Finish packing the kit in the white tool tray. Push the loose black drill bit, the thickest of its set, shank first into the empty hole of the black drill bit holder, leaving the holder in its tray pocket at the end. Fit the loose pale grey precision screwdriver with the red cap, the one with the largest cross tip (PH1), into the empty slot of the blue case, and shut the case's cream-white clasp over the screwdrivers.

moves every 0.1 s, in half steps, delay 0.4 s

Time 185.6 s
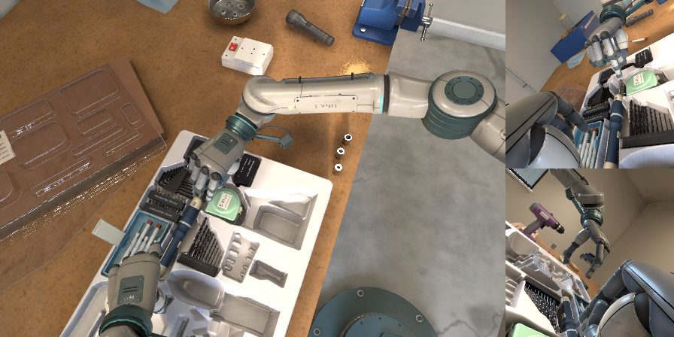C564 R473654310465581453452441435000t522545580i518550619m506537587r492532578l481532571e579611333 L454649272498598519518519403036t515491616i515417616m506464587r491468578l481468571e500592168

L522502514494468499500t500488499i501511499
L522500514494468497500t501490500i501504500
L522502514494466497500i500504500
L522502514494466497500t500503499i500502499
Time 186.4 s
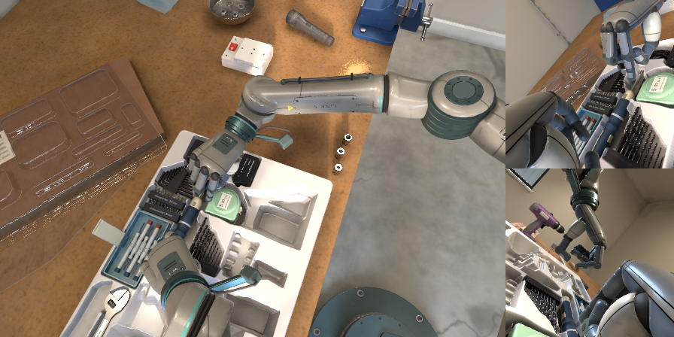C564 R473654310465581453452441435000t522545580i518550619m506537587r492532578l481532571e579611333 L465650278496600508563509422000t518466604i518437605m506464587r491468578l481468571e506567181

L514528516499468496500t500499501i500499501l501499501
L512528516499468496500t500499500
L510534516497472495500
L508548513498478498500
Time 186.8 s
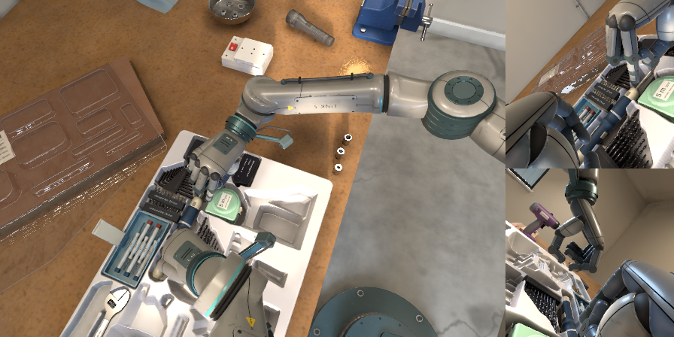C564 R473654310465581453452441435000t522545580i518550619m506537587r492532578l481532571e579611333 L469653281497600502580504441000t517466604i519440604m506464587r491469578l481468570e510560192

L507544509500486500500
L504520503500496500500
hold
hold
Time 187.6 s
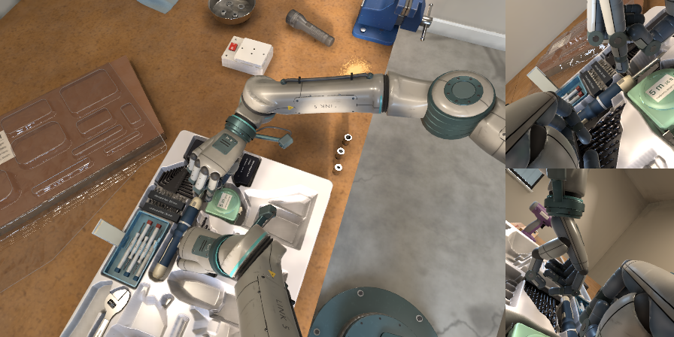C564 R473654310465581453452441435000t522545580i518550619m506537587r492532578l481532571e579611333 L472664285500600500593500464000t518465604i519440604m506464586r491469579l482468571e512563209

L491476503
L493482503
hold
hold
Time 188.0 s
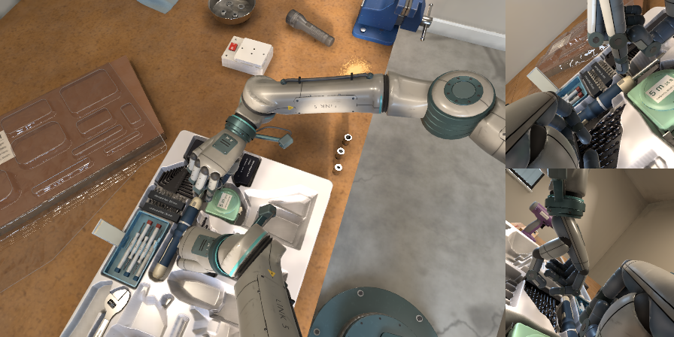C564 R473654310465581453452441435000t522545580i518550619m506537587r492532578l481532571e579611333 L472664285500600500593500463000t518465604i519440604m506464586r491469579l482468571e512563209

hold
hold
hold
L500498498e495504495
hold
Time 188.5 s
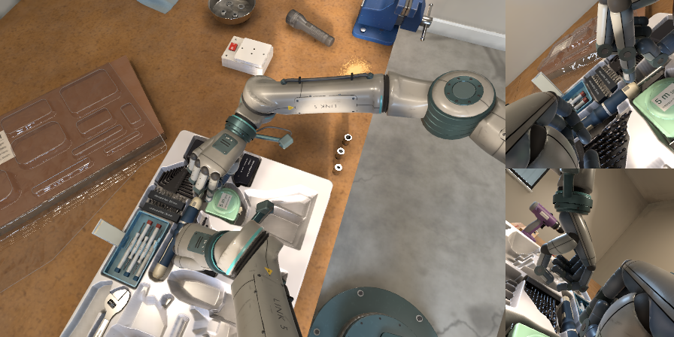C564 R473654310465581453452441435000t522545580i518550619m506537587r492532578l481532571e579611333 L471661286500600500593500463000t518465604i519440604m506464586r491469579l482468571e512562208

L498500498
hold
hold
Lt496505507i502505501
Lt494498509i502506501
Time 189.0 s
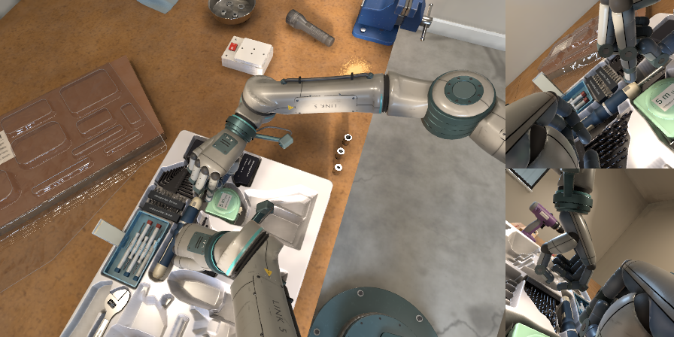C564 R473654310465581453452441435000t522545580i518550619m506537587r492532578l481532571e579611333 L471661286500600500593500463000t518465604i519440604m506464586r491469579l482468571e511562207

Lt495497508i502506501
Lt497497506i501506501
Lt498500504i500506500
Lt498502504i499506500
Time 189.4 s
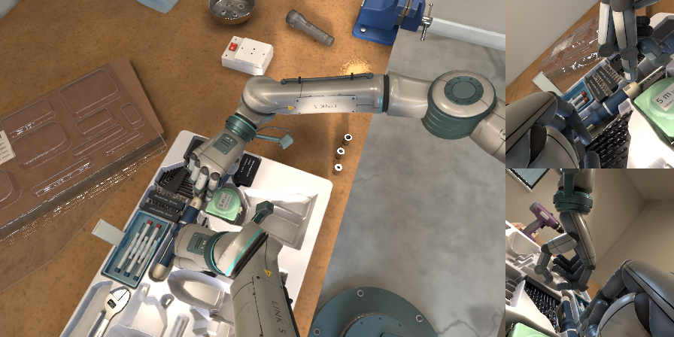C564 R473654310465581453452441435000t522545580i518550619m506537587r492532578l481532571e579611333 L471661286500600500593500463000t516467608i520442605m506464586r491469579l482468571e511562207

Lt499502503i499506500
Lt499502503i499506500
Lt499502502i500506499
Lt499502502i500503501
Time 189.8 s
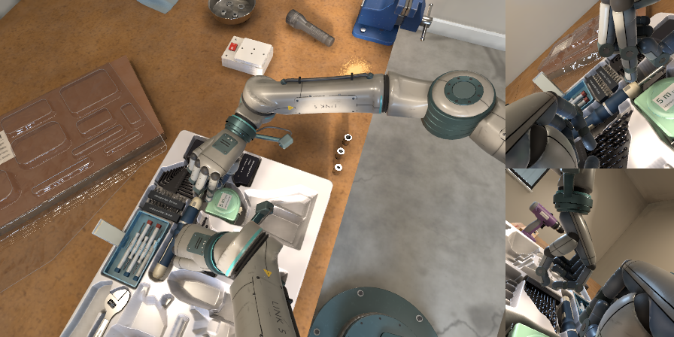C564 R473654310465581453452441435000t522545580i518550619m506537587r492532578l481532571e579611333 L471661286500600500593500463000t511464616i521450606m506464586r491469579l482468571e511562207

Li500500502m500499501
Lt500502501i500499503
L500498500t500502501i500498503
L500490500t500502501i500498503
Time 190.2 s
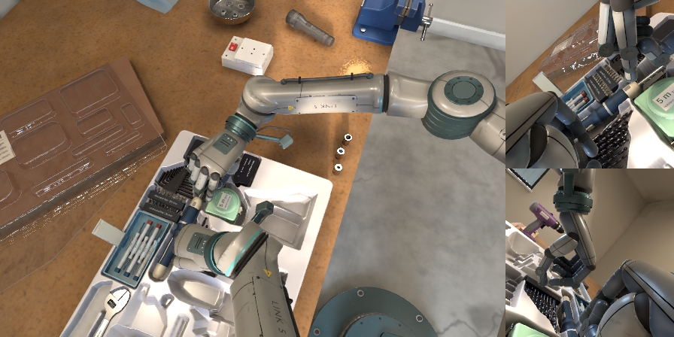C564 R473654310465581453452441435000t522545580i518550619m506537587r492532578l481532571e579611333 L471661286500600500593500463000t510467619i521457606m506464586r491469579l482468571e511562207

L500484500i500497504
L500488500i500497503
Li500497503
Li500496503
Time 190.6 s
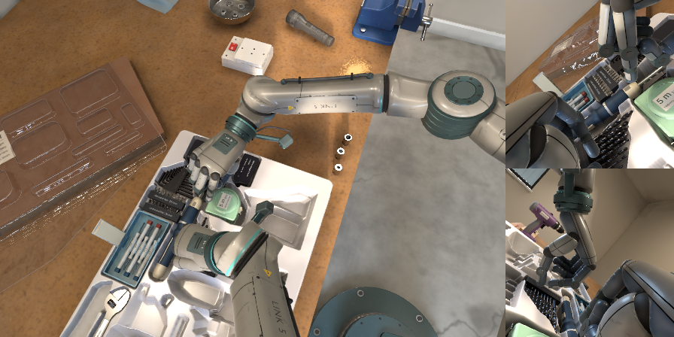C564 R473654310465581453452441435000t522545580i518550619m506537587r492532578l481532571e579611333 L471660286500600500593500463000t509469621i520456609m506463587r491469579l482468571e511562207

Li500496503
hold
Lt500504501i500491504
Lt502516503i499475507
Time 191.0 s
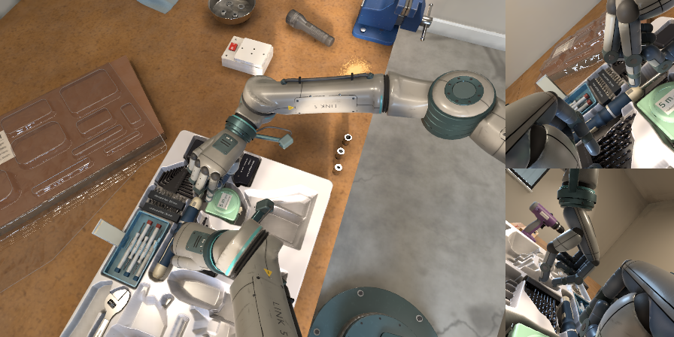C564 R473654310465581453452441435000t522545580i518550619m506537587r492532578l481532571e579611333 L471658286500600500593500463000t509470621i520452613m506463587r491469579l482468571e512561206

Lt504529503i497459505
Lt505532500i495459499
Lt504522499i496471496
Lt502514497
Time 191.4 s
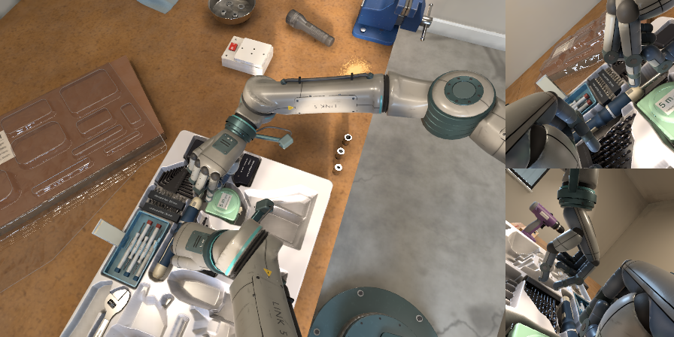C564 R473654310465581453452441435000t522545580i518550619m506537587r492532578l481532571e579611333 L471658286500600500593500463003t509472622i520445618m506463587r491469579l482468571e512561206

hold
hold
L502500502498500498500t500495500i500505502
L501500504499500496500t500487500i499511503
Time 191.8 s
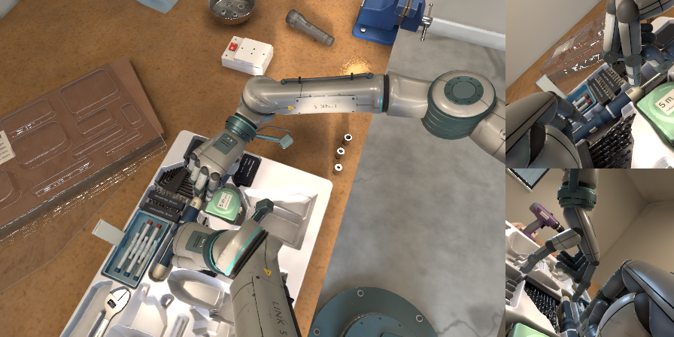C564 R473654310465581453452441435000t522545580i518550619m506537587r492532578l481532571e579611333 L471658286500600500593500463059t514505623i516399619m506463587r491469579l482468571e512561206

L499502504499500496500i499511503
L499504504499500496500t500489500i500511502
L500504502499500496500t500488500i500510502
L500504502499500496500t500489500i500510501
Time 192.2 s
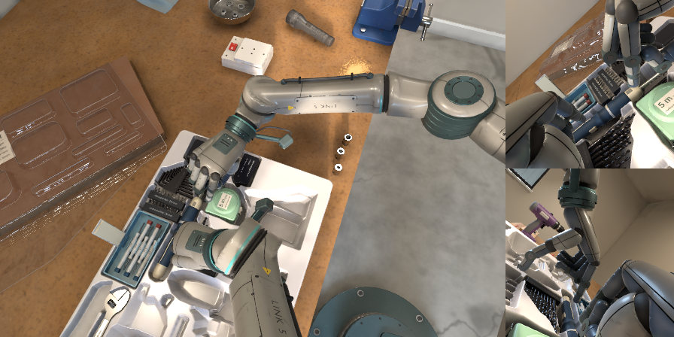C564 R473654310465581453452441435000t522545580i518550619m506537587r492532578l481532571e579611333 L471658286501600500593499463060t515507622i516399619m506463587r491469579l482468571e512561207

L500504500497500495500i500514501
L500504500t500495500i500515500
L500506500500500498500t500496500i500512500
Lt500496500i500509500
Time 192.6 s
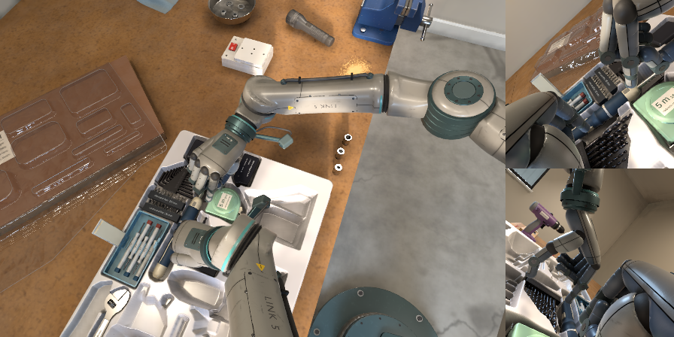C564 R473654310465581453452441435000t522545580i518550619m506537587r492532578l481532571e579611333 L471659286504600499593496463038t515491622i515413623m506463587r491469579l482468571e511562207

L498504500t500494500
L498504500t500492500i500505500
L500504500t500491500i500505500
L500504500t500489500
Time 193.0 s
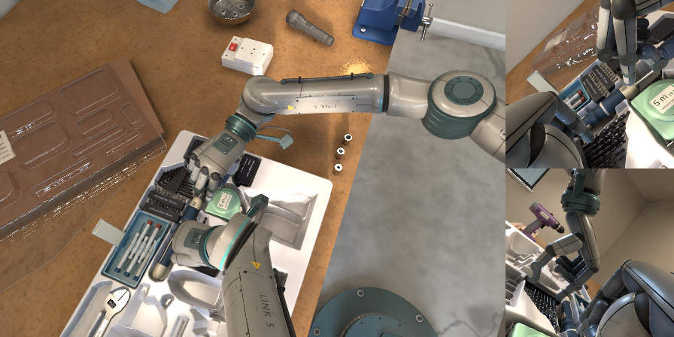C564 R473654310465581453452441435000t522545580i518550619m506537587r492532578l481532571e579611333 L471660287507600498593493463022t515484622i515430623m506463587r491469579l482468571e510563207

L500506500t501496499i501506499m500501499r500500499
L500506500t502485495i503518495m500502496r500501496l501501498
Lt500497499i500503499m500500499r500500499l501500500
L500504500t501486496i502511497m500501498r500501497l501500498
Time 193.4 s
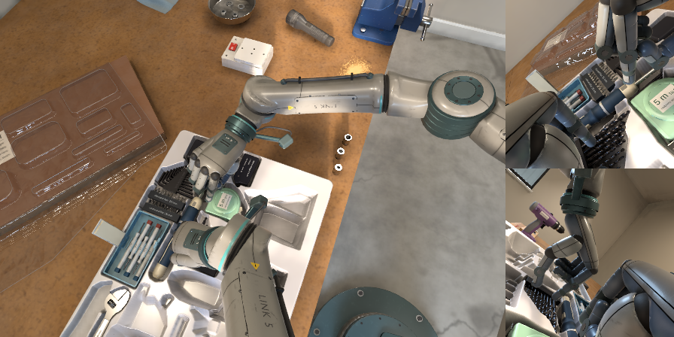C564 R473654310465581453452441435000t522545580i518550619m506537587r492532578l481532571e579611333 L471661286506600498593493463010t515475622i515436622m506463587r491469579l482468571e510564207

Lt499503502i498490502m500499502r500500501l500499502
hold
hold
hold
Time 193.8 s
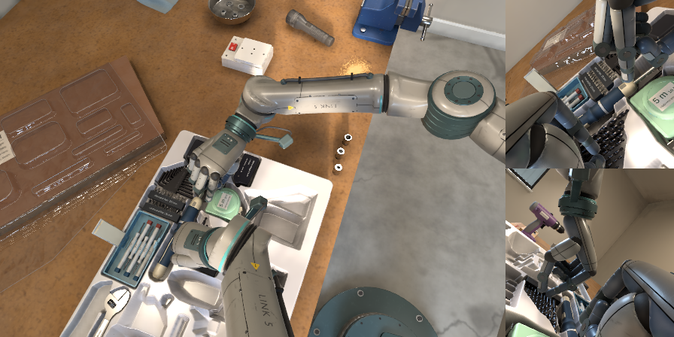C564 R473654310465581453452441435000t522545580i518550619m506537587r492532578l481532571e579611333 L471662286506600498593493463000t516464620i517446620m506464585r491469577l482468569e510564208

L505502493499500504500t500501501l501500500
L508506487501500506500
L507508491503500507500
L505508495503500505500
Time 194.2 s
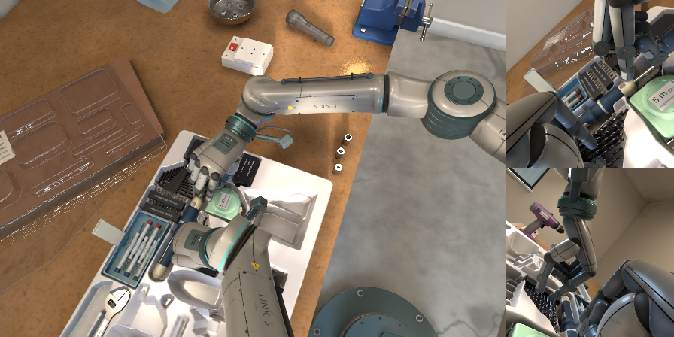C564 R473654310465581453452441435000t522545580i518550619m506537587r492532578l481532571e579611333 L471662286506600498593493463000t515466621i516439622m506464587r491469578l481468571e510564208

L503510496
L500510498
L500510500
L500512500i500499500
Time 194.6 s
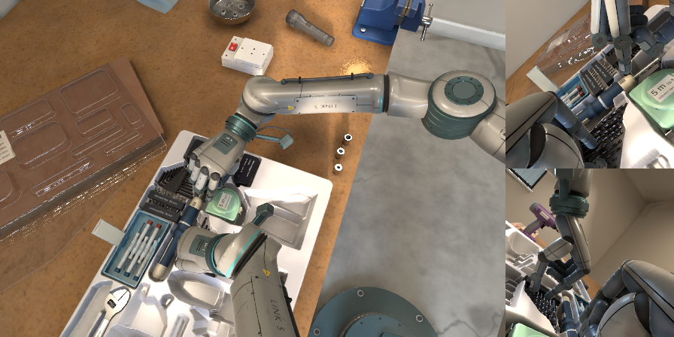C564 R473654310465581453452441435000t522545580i518550619m506537587r492532578l481532571e579611333 L472664285502600499593498463001t515467622i516438622m506464587r491469578l482468570e511563208

L500514498
Li500498500
hold
hold
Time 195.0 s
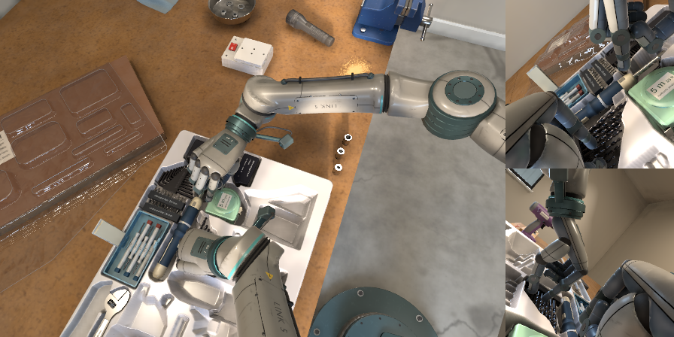C564 R473654310465581453452441435000t522545580i518550619m506537587r492532578l481532571e579611333 L472664284501600500593499463000t515467622i516439622m506464587r491469578l482468570e511563209

Li500498501
hold
Li500497500
L502514498498500500500t500500499
L502514498500500502500
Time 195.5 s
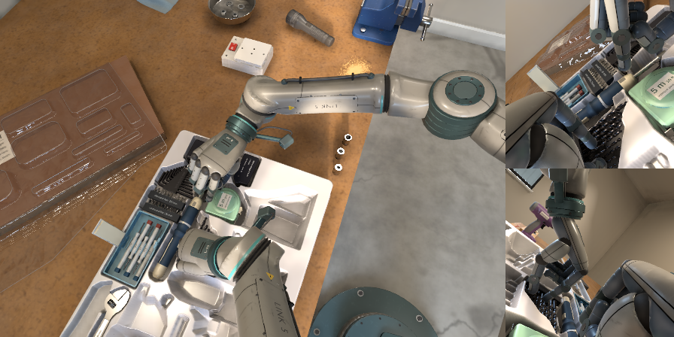C564 R473654310465581453452441435000t522545580i518550619m506537587r492532578l481532571e579611333 L472664284501600500593499463001t515467622i516439622m506464587r491469578l482468570e511563209

L502514498501500506500
Lt500501500
Li500496500
Li499496500
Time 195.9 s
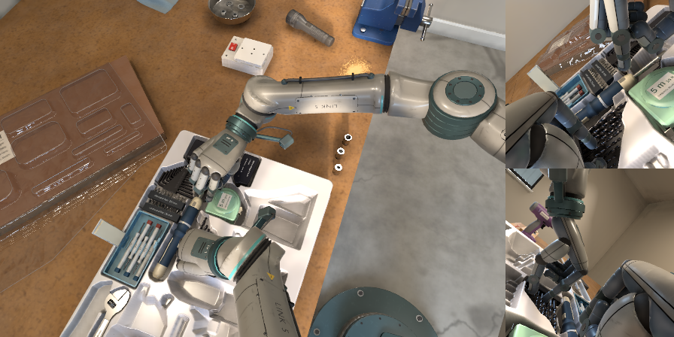C564 R473654310465581453452441435000t522545580i518550619m506537587r492532578l481532571e579611333 L472664284500600500593500463000t515467622i516439622m506464587r491469578l482468570e512563209

hold
Lt500498501i500498500
Lt500497501i500496501
Lt500497501i499496501
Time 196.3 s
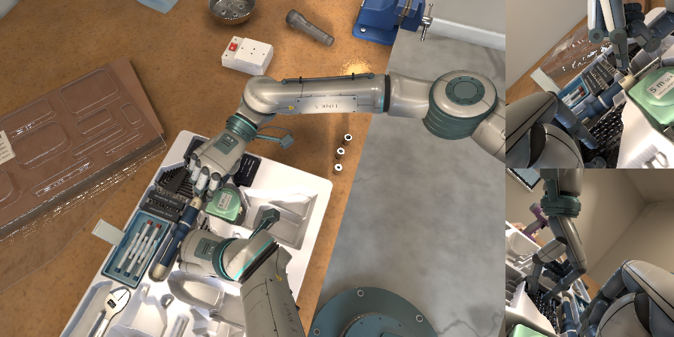C564 R473654310465581453452441435000t522545580i518550619m506537587r492532578l481532571e579611333 L472665284497600501593504463000t515466621i516438622m506464587r491469578l482468570e512562210

Lt500496501i500497501
Lt500496500i500501500
Lt500496500i500503500
Lt500495500i500504500
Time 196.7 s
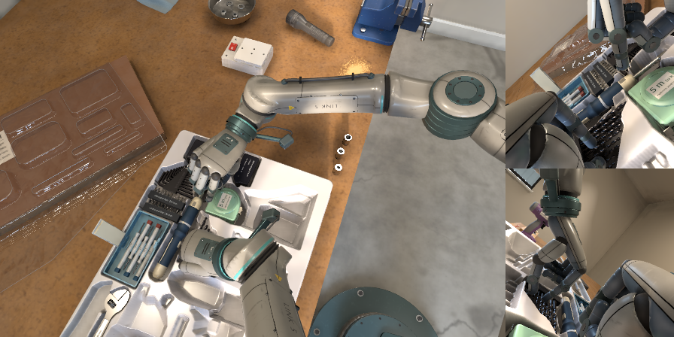C564 R473654310465581453453441435000t522545580i518550619m506537587r492532578l481532571e579611333 L472665284497600501593503463000t515465622i516438622m506464587r491469578l482468570e512562210

Li501505499
Lt501494499i501505499
Lt501499499
hold
Li500501500
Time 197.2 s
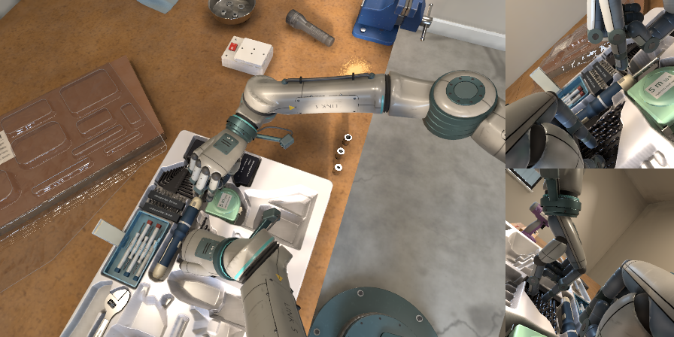C564 R473654310465581453453441435000t522545580i518550619m506537587r492532578l481532571e579611333 L473664284497600501593503463000t514463623i516438622m506464587r491469578l482468570e512562210

L496512499500500500500t501500500i500501500
Lt501497499i499500500
Lt502488495i501509497m500501497r500500497l501500498
Lt503478490i503519493m500502496r500501496l501501496
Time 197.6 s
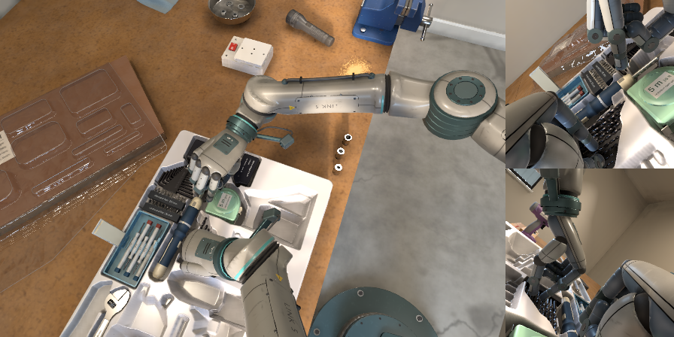C564 R473654310465581453453441435000t522545580i518550619m506537587r492532578l481532571e579611333 L473665284498600501593503463000t515462622i517442621m506463587r491469578l482468570e512562210

L496512499t504472486i505526489m500502496r500501496l502501496
Lm500502496r500501496l502501496
Lt503478489i503515493m500502496r500501496l502500496
Lt502488494i501505497m500502496r500501496l501501496
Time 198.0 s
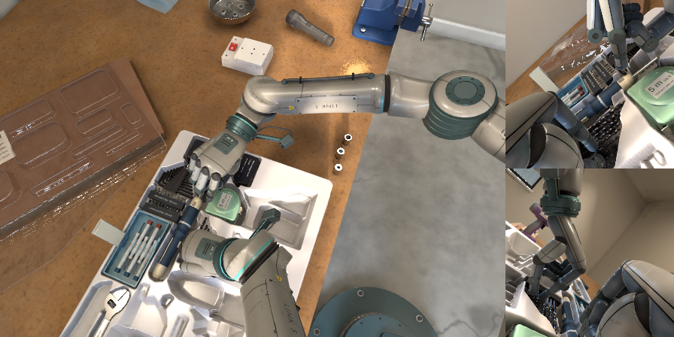C564 R473654310465581453453441435000t522545580i518550619m506537587r492532578l481532571e579611333 L473665284498600501593503463000t515462621i517443621m506464585r491469577l482468569e512562210

Lt501497499i500496501m500501496r500501496l501501496
Lt500501500i499492502m500501496r500501496l500501496
Lm501501496r500501496l500499498
Lt501491496i501504498m501501496r500500497l500499501
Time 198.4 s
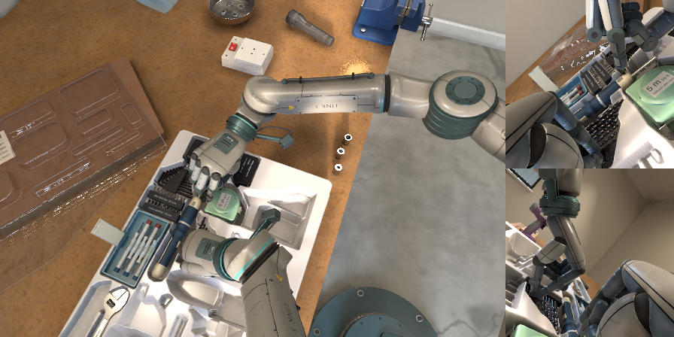C564 R473654310465581453453441435000t522545580i518550619m506537587r492532578l481532571e579611333 L473665284498600501593503463000t515459620i518450619m506465582r492470573l484469563e512562210

Lt503481490i503514493m500501497
Lt503477487i504518490m500501496r500500497l501500500
Li504517491m500501496l501500499
L494508499t502482490i503512494m500501496r500500496l500500497
Lt502490495i502503498m500501496r500500496l500500496
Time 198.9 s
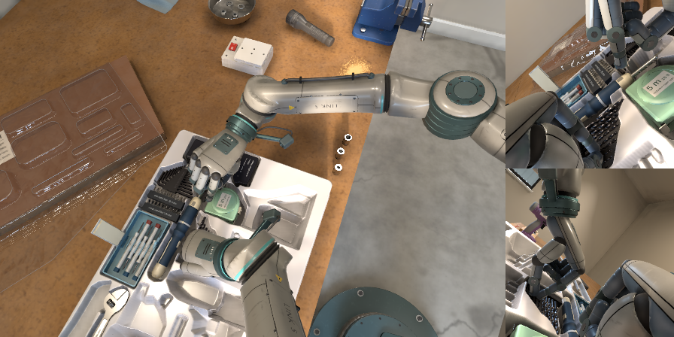C564 R473654310465581453452441435000t522545580i518550619m506537587r492532578l481532571e579611333 L473665284498600501593503463000t515459620i518448619m507467576r492471568l483469560e512562210

L494508499t499510503i498480505m499496515r499497511l499498513
Lt499510503i498480505
Li498481504
Lt499510503i498483504m500498504r500499503
Lt499511503
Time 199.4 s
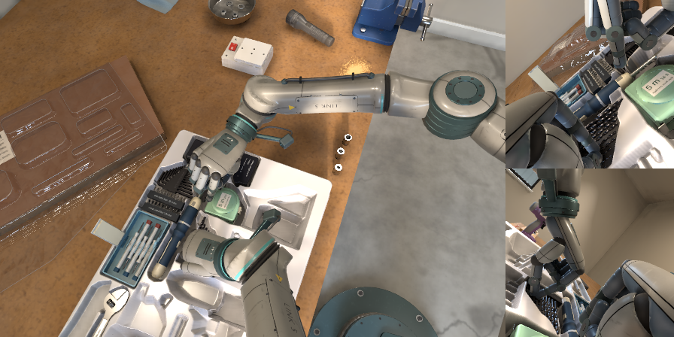C564 R473654310465581453452441435000t522545580i518550619m506537587r492532578l481532571e579611333 L473665284498600501593503463000t515459619i518449619m507468571r492471565l483469557e512562210

hold
Li499487503
Lt499511503i500494502
hold
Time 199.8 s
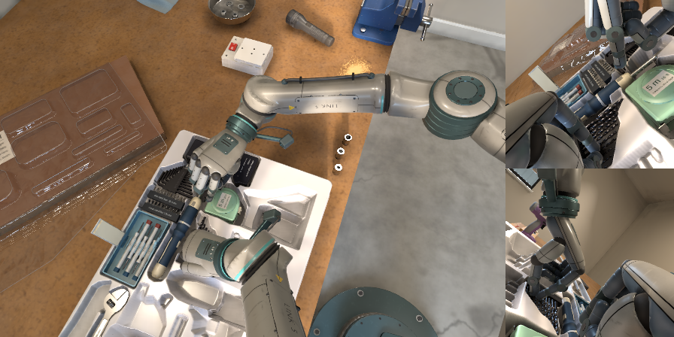C564 R473654310465581453453441435000t522545580i518550619m506537587r492532578l481532571e579611333 L473665284498600501593503463000t515460619i518448620m506464586r491468579l482468570e512562210

hold
Lt499502501i500497500m500500499r500501499l501500500
Lt500496498i501502497m500501498r500501497l500500499
L500504498498500498500t500498499i501499499
L500496498497500493500t499502502i499493502m500501500r500500499l500500501
